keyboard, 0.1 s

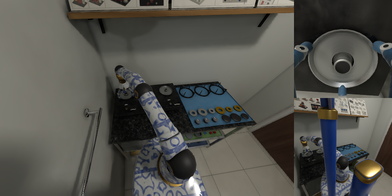R -195 664 619, 1 100 1, -96 1 30, 117, tips 0 -67 147, 59 32 147, -57 32 148. Base. Camera 761, 0 76 65, 100 0 0

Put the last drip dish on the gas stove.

> x15
